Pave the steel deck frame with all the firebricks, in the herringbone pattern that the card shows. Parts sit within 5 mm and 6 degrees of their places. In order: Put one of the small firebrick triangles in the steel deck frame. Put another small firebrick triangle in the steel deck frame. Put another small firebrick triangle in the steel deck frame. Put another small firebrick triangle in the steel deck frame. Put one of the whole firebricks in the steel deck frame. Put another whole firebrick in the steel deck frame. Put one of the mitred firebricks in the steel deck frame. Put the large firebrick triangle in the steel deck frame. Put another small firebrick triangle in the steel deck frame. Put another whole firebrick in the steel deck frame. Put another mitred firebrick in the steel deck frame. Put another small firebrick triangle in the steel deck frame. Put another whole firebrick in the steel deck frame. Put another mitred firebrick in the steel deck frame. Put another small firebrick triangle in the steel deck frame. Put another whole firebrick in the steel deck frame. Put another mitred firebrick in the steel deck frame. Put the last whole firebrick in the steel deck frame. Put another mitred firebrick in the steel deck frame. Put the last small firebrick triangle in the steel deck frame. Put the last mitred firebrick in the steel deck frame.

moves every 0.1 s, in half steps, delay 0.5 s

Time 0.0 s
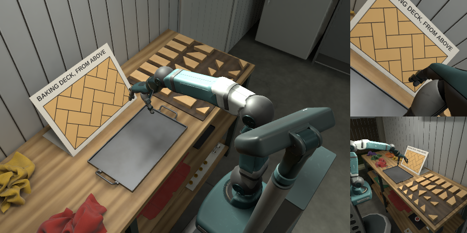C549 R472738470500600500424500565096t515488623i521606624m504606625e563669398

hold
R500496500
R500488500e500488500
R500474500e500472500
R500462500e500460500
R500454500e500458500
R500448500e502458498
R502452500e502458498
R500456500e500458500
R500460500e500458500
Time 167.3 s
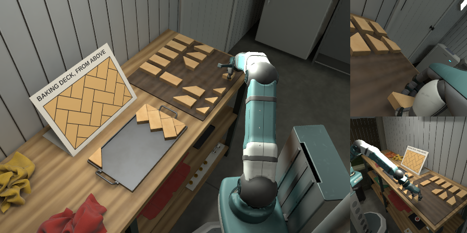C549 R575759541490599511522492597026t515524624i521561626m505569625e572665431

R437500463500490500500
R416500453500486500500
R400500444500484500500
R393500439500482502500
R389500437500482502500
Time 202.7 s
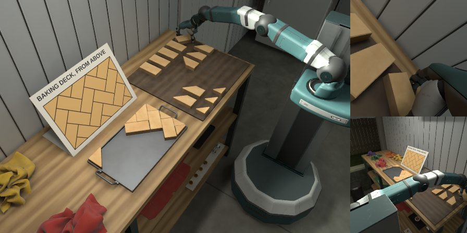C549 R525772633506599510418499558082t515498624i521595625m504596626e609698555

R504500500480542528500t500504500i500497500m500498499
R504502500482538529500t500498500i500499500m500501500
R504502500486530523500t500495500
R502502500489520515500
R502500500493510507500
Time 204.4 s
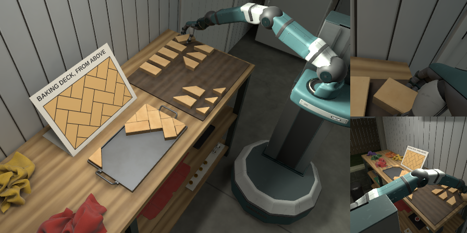C549 R525772633465593491466497594051t515513624i521579625m504580625e613689555

R500492500
R500482500t502524495i499483497m500490498
R500466500
R502454500m500491498
R502450500
R500456500
R500474500
R500488500
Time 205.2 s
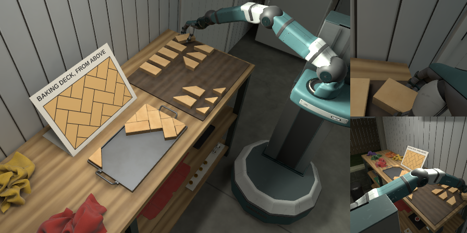C549 R524770633465593490466497594048t515515624i521578625m504578625e613688555

hold
hold
R509498487
R520500476
R534498459
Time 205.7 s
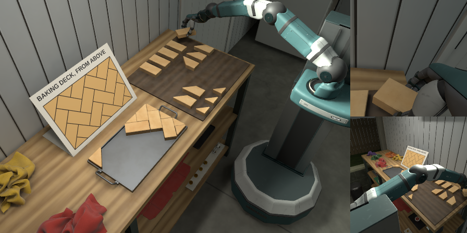C549 R525760633465593491466497594047t515515624i521577625m504578625e614682554

R545498444
R556498428500498500500
R567498415
R574500406498498500500
R574500402498498500500
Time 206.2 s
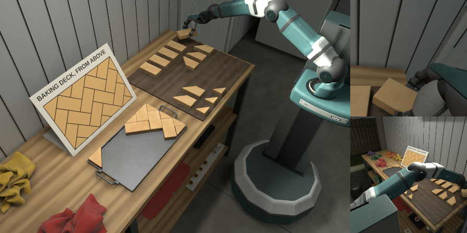C549 R527761630465593491466497594047t515515624i521578625m504578625e615678552

R574500402498496498500
R576500402498496498500
R574500404498496500500
R570502407
R559502421498496498500
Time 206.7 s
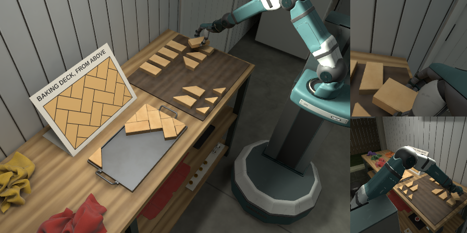C549 R544761609464593490465496593047t515515624i521577625m504578625e623658543

R547500436498496498500
R534500453
R523500466
R511500483500498500500
hold
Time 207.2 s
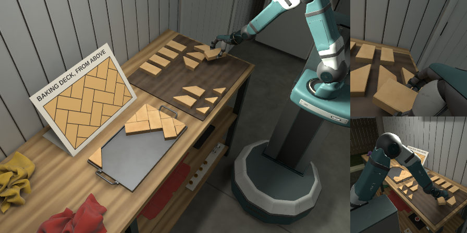C549 R564761583464593489462496592047t515515624i521577625m504578625e634644530

hold
hold
hold
B503500500
Rt501524495i500484497 B509500500
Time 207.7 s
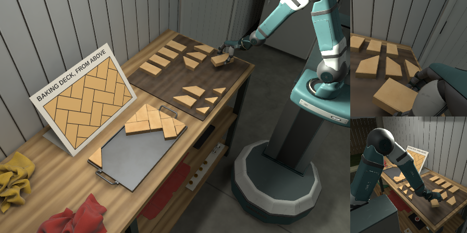C549 R571761574465593488460496592047t515515624i521577625m504578625e638639525

B515500500
B522500500
B528500500
R500498498 B534500500
B540500500
B546500499
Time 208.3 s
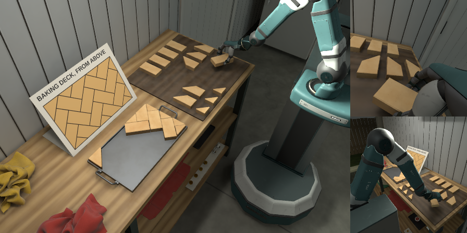C549 R570761573465593488460497592047t515515624i521577625m504578625e637639524

B550500499
B555500500
B559500500
B563500499
B566500499
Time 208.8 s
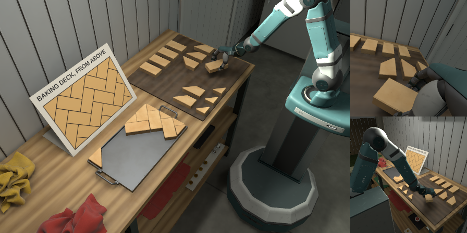C549 R561761560465593488460497592047t514515624i521577625m504578625e628639511

B569500500
B571500500
B573500499
B574500499
B574500499
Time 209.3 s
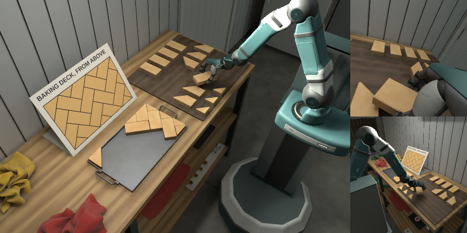C549 R543761535465593488460496592047t514515624i521577625m504578625e610639486

B574500500
B573500500
B573500500
B571500499
B568500499
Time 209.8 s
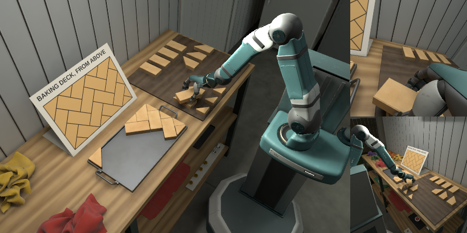C549 R521761505465593488460496592047t514515624i521577625m504578625e588639455

Rt503524495i499484497 B565500499
B562500500
B558500500
B553500500
B548500499
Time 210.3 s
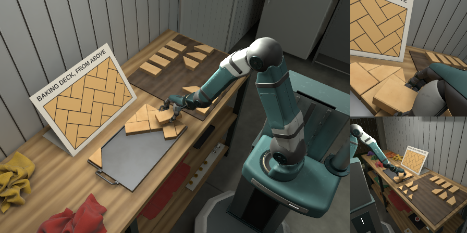C549 R498761473465593489461496592047t514515624i521577625m504578625e565639424

B543500499
B538500500
B532500500
B526500500
B520500500
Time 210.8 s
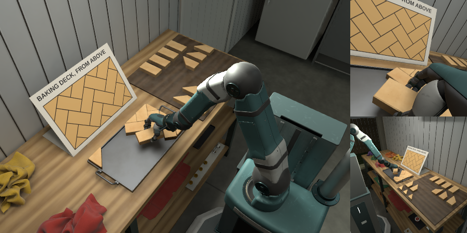C549 R479761447465593489461496592047t515515624i521577625m504578625e546639397

B513500500
B507500500
B502500494
B500500479
B499500461
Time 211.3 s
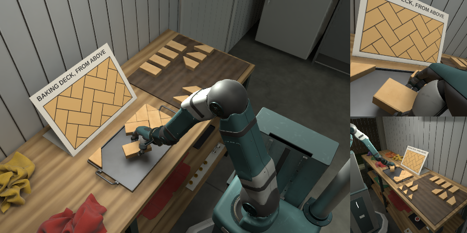C549 R468761431465593489461496592047t515515624i521577625m504578625e535639382

R502498502 B500500448
B500500442
B500500446
B500500459
R500498500 B500500478
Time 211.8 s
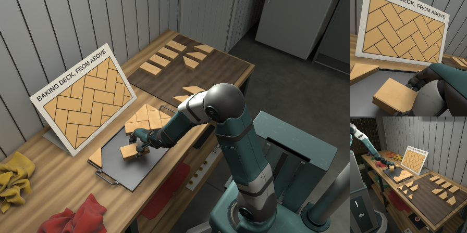C549 R467761431464593489463496593047t515515624i521577625m504578625e533639380

hold
R498498498
hold
hold
R502498500
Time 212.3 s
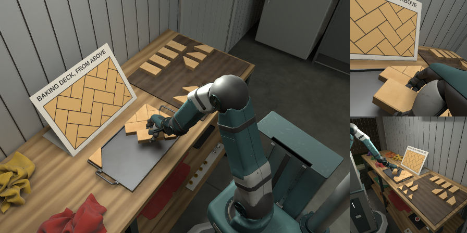C549 R482761450463593496481496598047t515515624i521577625m504578625e537639387

hold
hold
R500500498
R500510494
R499522488500498500500
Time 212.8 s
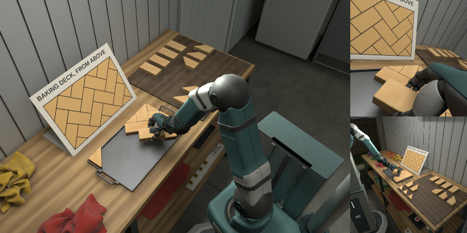C549 R483761450463593497482496598047t515515624i521577625m504578625e537639387

R499530490t501524495m501492499
R500532496
R502530500
R500526500
R500522498
R500514500
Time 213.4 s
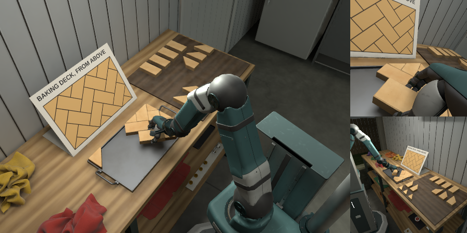C549 R483765449463593496481497598047t515515624i521577625m504578625e536640389

R502506500
hold
hold
hold
R500500500t502518497i500488498m500493498
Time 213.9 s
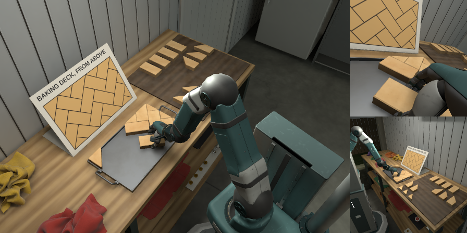C549 R483772449463593496481497598048t514515624i521577625m504578626e532645394

Rt501506500i500496500m500498500
Rt500499500i500501500m500501500
Rt500497500i500503500m500503500
Rt500496500i500505500m500505500
Rt500496500i500505500m500505500
Ri500503500m500503500
Rt501499500
hold
R500496498508498503500t501501500m500499500
R500492496517494507500t500501500
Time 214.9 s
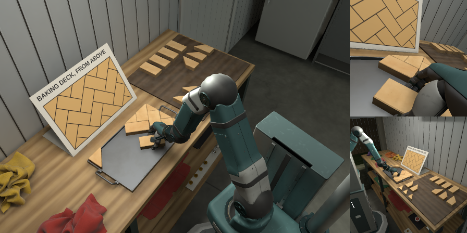C549 R483773449463593496481496598056t514511624i521582625m504582626e532645395

R501490492527492510500
R499488492535490513500
R499490494531492513500
R498492498523496510500
R497496508
R497498518504502502500
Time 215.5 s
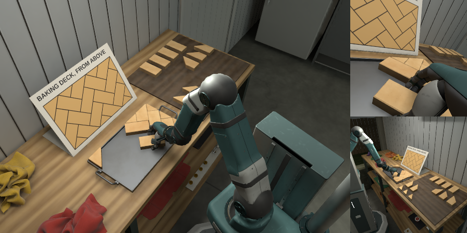C549 R483772449461592501480490597059t515510624i521584625m504583626e531645395

R496500524
R498500526500502500500
R498500524500502500500
R498500520500502500500
R499500516500502500500
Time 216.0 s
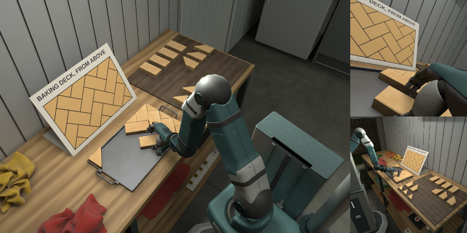C549 R482769449453586519476466591059t515510624i521584625m504583626e529649398

R499500514
R499500508t500502500
R500498502
R500486498
R504472496
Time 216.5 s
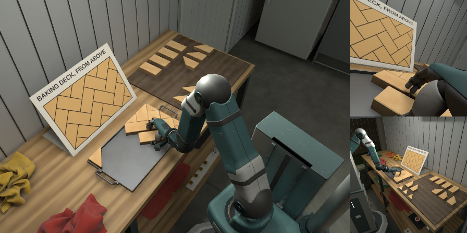C549 R482769455453586521478466592059t515509624i521584625m504583626e529650400

R514462499500502500500
R525460508500506500500
R533468513500508500500t500499500
R533480513500508500500t500499500
R523490510
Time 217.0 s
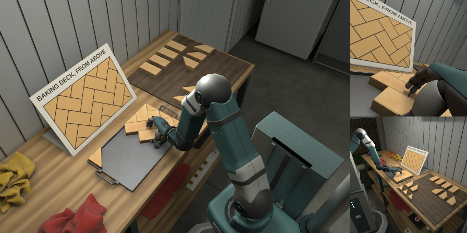C549 R481768456453586521479466592059t515510624i521584625m504583626e530649399

R510496505500502500500
hold
hold
R491500515496502502500t500499500m500501500
R479500534492504505500
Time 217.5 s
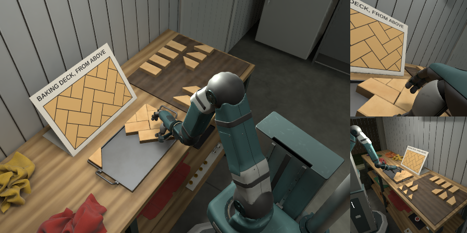C549 R488760458454586523483466593058t515511624i521584625m504583626e536643394

R467500557487508507500
R455500577483512511500
R446500592479514512500
R441498601477516514500
R446498598479516512500
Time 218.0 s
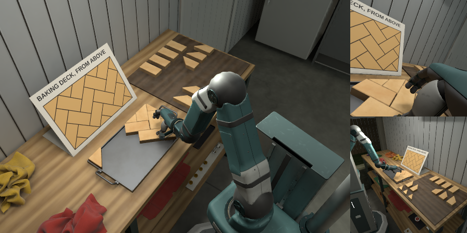C549 R488759461454586523486468594059t515510624i521584625m504584626e537643394

R453498586483514511500
R464498567487512509500
R478498546491508507500
R490498523496504504500
hold
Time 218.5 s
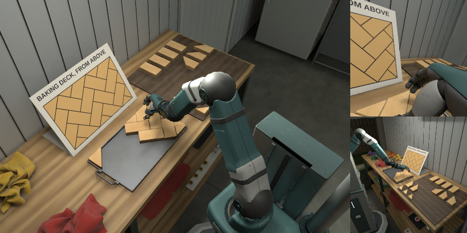C549 R474759483447584513500484599059t515510624i521584625m504584626e532650402

hold
hold
hold
hold
B504500495
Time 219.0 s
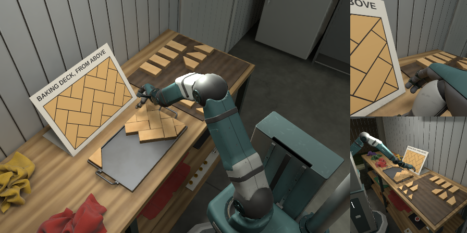C549 R466759496443582509508494599059t515510624i521584625m504584626e529657408

B514500481
R500500500 B526499462
B535498449
R500500500500500500500 B536498448
B530499459
B518500475
B506500487
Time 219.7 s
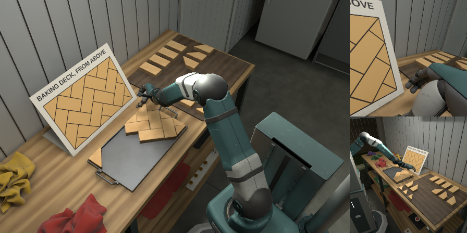C549 R468759497443582511510494599059t515510624i521584625m504584626e528657408

R502500500 B500500484
R502500500 B499500469
R500498500 B500500451
B500500439
B500500433
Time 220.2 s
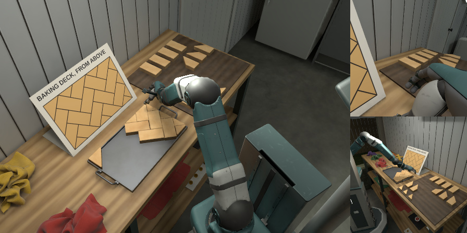C549 R477759502446582520526494596059t515510624i521584625m504584626e523657405

R500500500 B500500432
R500500500 B500500435
B500500443
B500500456
B500500473
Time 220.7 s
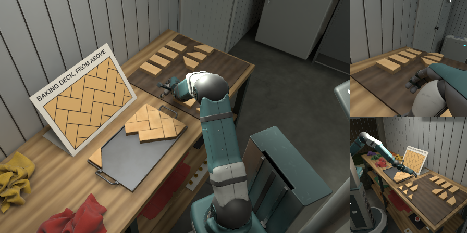C549 R499759512449582527539494592059t515510624i521584625m504584626e531657409

R498500500 B500500489
R498500500
hold
hold
hold
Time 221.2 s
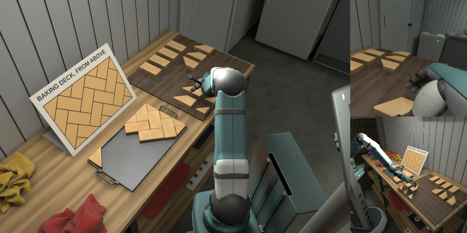C549 R536759521456582537558494581059t515510624i521584625m504584626e544657414

R492508505500498500500
R481518510
R477528514500496500500
R479534512
R487536507500498500500
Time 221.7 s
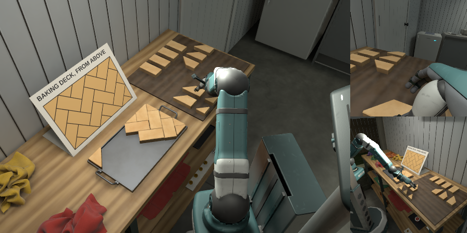C549 R538759521457582538559494580059t515510624i521584625m504584626e545657414

R496534502
R500530500
R502526500
R502518500
hold
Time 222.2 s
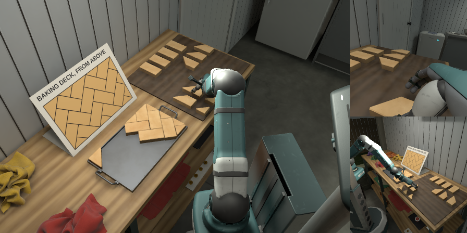C549 R534764524456582537557494582059t515510624i521584625m504584626e543662418

hold
Rt500505500i500495500m500495500
hold
Rt500505500i500495500m500495500
Rt500499500i500495500m500494500
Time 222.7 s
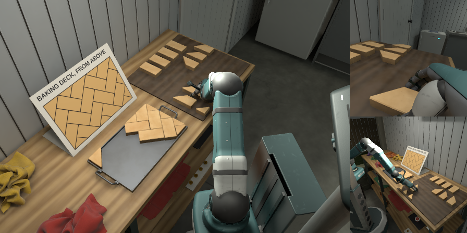C549 R534772524456582537557494582059t515510624i521584625m504584626e543667421

Rt500499500i500499500m500494500
Rm499494500
Rt500508499i500497499m499499499
R496500498t501516499i500491499m500497499
Rt501521497i500488498m500495498
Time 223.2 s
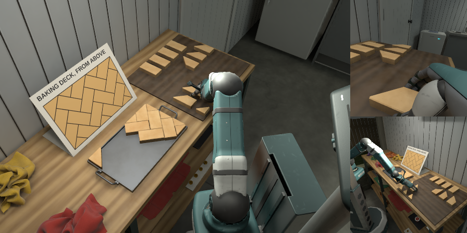C549 R534772524456582537557494582051t515513624i521579626m505579626e543667421

R498494500t501518497m500493498
R498484502t501519497i499486498m500491498
R500466502m500492498
R500454500
R502452498
R502458500
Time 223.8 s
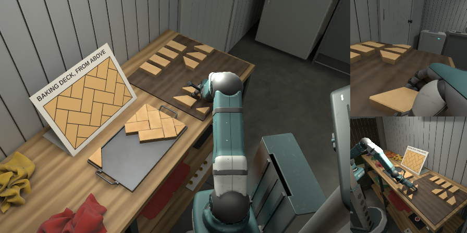C549 R534772524456582537557494582048t515515624i521578625m504578626e543667421

R500474500
R500490500
hold
hold
R501498484
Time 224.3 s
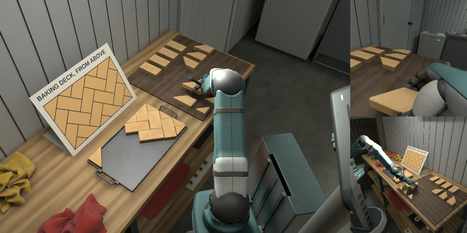C549 R534762524456582537557494582048t515514624i521577625m504577625e543662417

R501498468
R502498450
R503500440
R505500444
R503498460
R500498480
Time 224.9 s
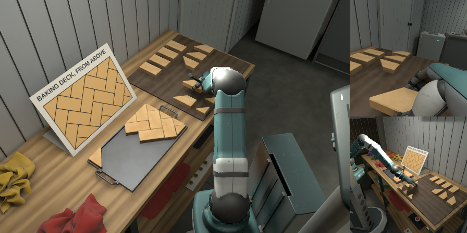C549 R534760523456582537557494582048t515514624i521577625m504577625e543659416

hold
R498500498
hold
hold
B500500506
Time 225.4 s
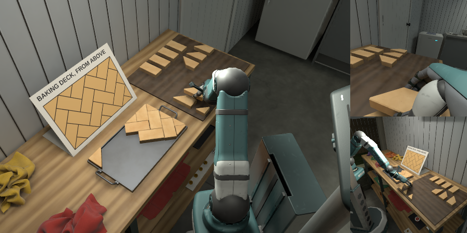C549 R535760510456582537558493581048t515514624i521577625m504577625e544653410

B500500517
B500500531
R498498500 B500500544
R496498500 B500500555
B500500563
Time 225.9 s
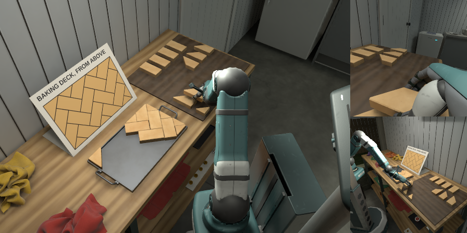C549 R535760509456582537557494582048t515514624i521577625m504577625e544652409

B500500569
B500500574
B500500577
B500500577
B500500575
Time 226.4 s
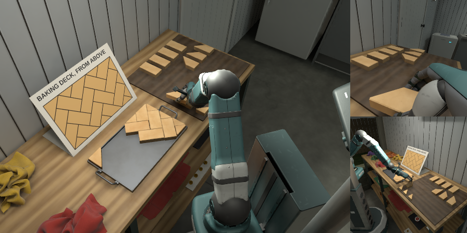C549 R511760504451582530544494589048t515514624i521577625m504577625e536652407

R500498498 B500500570
B500500563
B500500555
B500500545
B500500533
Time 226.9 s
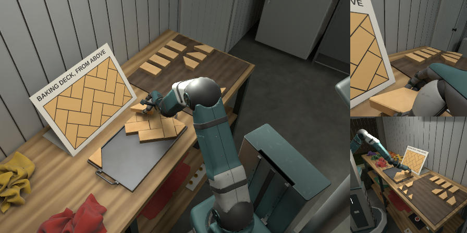C549 R471760485445582515518494598048t515514624i521577625m504577625e522652399

R500500500 B500500520
R502500502 B498500509
R502498502 B489500509
B474500517
B462499526
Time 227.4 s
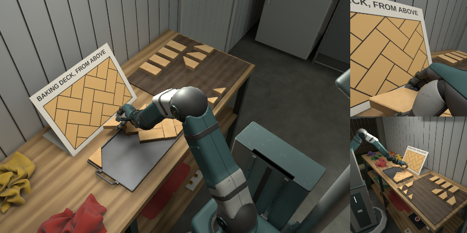C549 R445760464443582503497494600048t515514624i521577625m504577625e513652389

B457499530
R498500498 B463499526
B476500517
R498498498
hold
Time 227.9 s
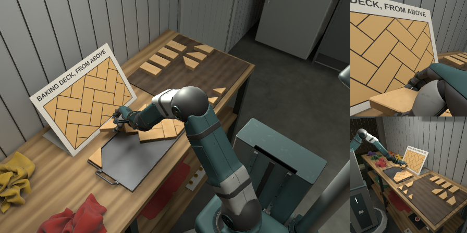C549 R444760462443582500492494599048t515514624i521577625m504577625e514652391

R500498498
hold
hold
hold
hold
